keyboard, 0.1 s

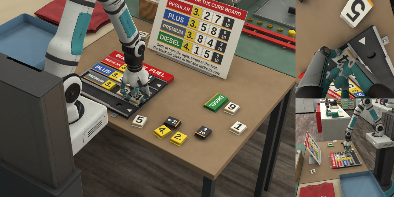R -43 1244 1539, 4 100 5, -80 0 60, 42, tips 0 -27 148, -20 7 93, 17 25 148, -16 25 148, 13 4 121. Base. Camera 1280, 0 63 78, 100 0 0

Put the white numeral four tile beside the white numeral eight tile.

> a4 f1 w3 k1 j1 x15
